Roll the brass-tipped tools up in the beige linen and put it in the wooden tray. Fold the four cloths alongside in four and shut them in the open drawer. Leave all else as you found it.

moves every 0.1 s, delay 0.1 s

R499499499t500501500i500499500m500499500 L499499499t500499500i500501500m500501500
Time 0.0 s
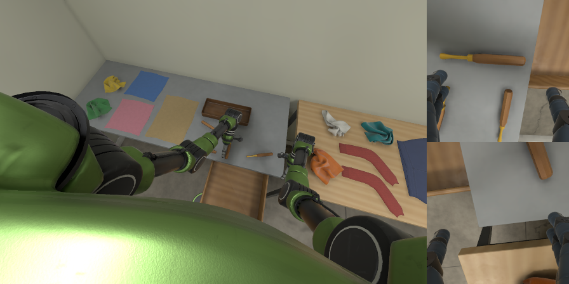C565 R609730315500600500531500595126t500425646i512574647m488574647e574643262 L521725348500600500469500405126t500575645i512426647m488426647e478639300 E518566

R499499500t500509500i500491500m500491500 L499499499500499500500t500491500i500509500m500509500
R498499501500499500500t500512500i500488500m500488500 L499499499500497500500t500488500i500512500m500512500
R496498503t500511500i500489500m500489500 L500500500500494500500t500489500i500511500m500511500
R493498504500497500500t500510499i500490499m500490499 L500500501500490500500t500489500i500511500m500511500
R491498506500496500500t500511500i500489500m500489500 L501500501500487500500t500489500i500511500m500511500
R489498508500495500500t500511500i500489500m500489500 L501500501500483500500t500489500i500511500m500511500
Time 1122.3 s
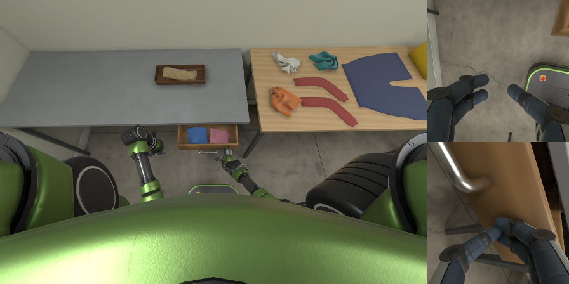C568 R522748335498551586533419548000t500496645i512504645m488504646e562649238 L421699314469595500595531502024t500521645i512480646m488480646e451648233 E500569

R499500524502501500500
R499501524
R499501523501500500500
R499500521501500500500
R500500518501500500500
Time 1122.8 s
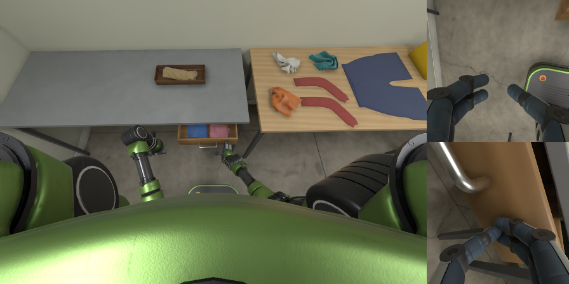C568 R522748345498548588533418546000t500496645i512505645m488504646e557650247 L421699314469595500595531502024t500521645i512480646m488480646e451648233 E500569

R500500515
R500500510
R500500507
hold
R500500501501500500500
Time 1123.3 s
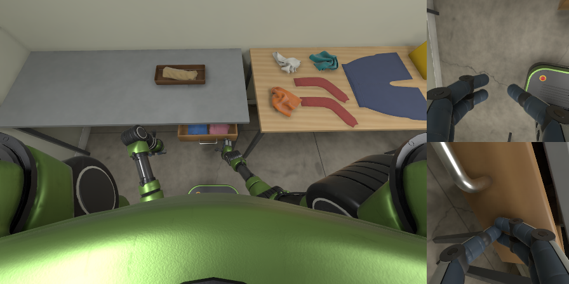C568 R522748350498547588533417545000t500496645i512504645m488504646e555650250 L421699314469595500595531502024t500521645i512480646m488480646e451648233 E500569

hold
hold
hold
hold
hold
R500500500
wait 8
R500500501
R500500503
R500499505
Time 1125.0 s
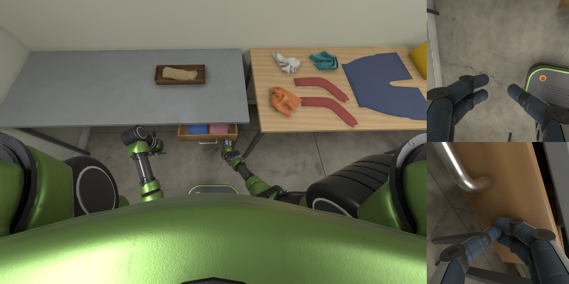C568 R522748351498547588533417545000t500496645i512505645m488504646e555650251 L421699314469595500595531502024t500521645i512480646m488480646e451648233 E500569

R500499506
R500499507
R500500508
R500500508
R500500507
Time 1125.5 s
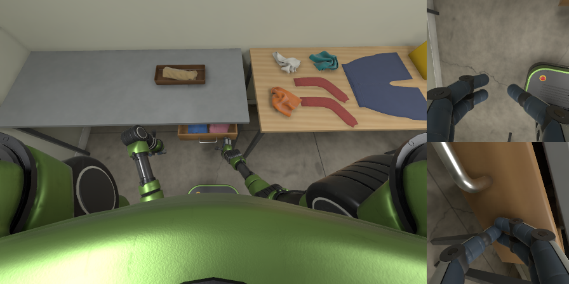C568 R522748353498547588533417545000t500496645i512504645m488504646e554650252 L421699314469595500595531502024t500521645i512480646m488480646e451648233 E500569

R500500506
R500499507
R500499507
R500500507
R499500507
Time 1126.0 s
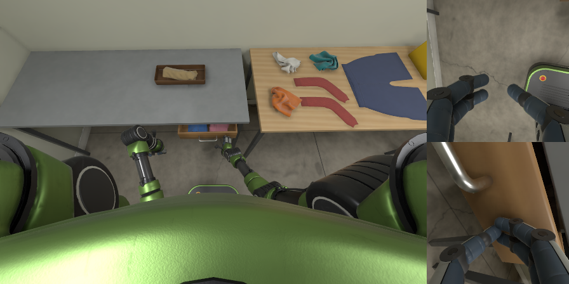C568 R522748356498547588533417545000t500496645i512504645m488504646e553650255 L421699314469595500595531502024t500521645i512480646m488480646e451648233 E500569

R499500507
R500499507
R500499507
R500499507
R500499507
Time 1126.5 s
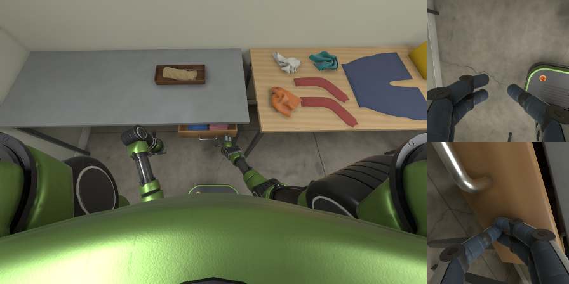C568 R522748358498547588533417545000t500496645i512504645m488504646e552650257 L421699314469595500595531502024t500521645i512480646m488480646e451648233 E500569

R500499507
R500499507
R500500507
R500500508t500502499
R500500508
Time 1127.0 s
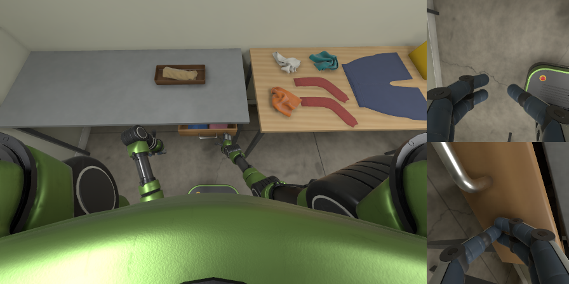C568 R522748361498547588533417545000t500496645i512504645m488504646e552649260 L421699314469595500595531502024t500521645i512480646m488480646e451648233 E500569

R500499507
R500499507
R500499507
R500499507
R500499507
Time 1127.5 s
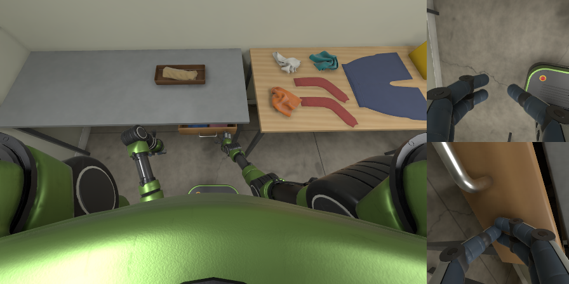C568 R521748364498547588533417545000t500496645i512504645m488504646e550649263 L421699314469595500595531502024t500521645i512480646m488480646e451648233 E500569

R500499507
R500500507
R500500507
R500499507
R500499507
